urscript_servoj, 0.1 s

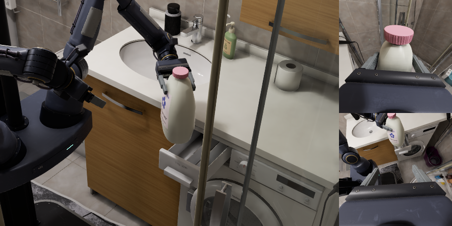R joints -25 8 -7 82 23 82 117, 405 -55 402, 1 68 -73, 98 -14 -12, 95. L joints 27 10 -23 114 75 71 44, 443 346 226, 76 -59 -26, -61 -79 0, 91. Torso joints 541. Camera 1236 -885 1219, -45 66 -60, 81 59 5
servoj([-0.4303, 0.1406, -0.1225, 1.4318, 0.4015, 1.4375, 2.0389]) # right
rq_move(35) # right
servoj([0.4772, 0.1716, -0.3982, 1.9904, 1.3027, 1.2404, 0.7692]) # left
rq_move(45) # left
set_torso([0.541])

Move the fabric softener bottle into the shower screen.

servoj([-0.5027, 0.1754, -0.1102, 1.3730, 0.2429, 1.4679, 2.2174]) # right
rq_move(42) # right
servoj([0.4137, 0.1313, -0.3524, 2.0832, 1.3234, 1.1638, 0.7468]) # left
rq_move(68) # left
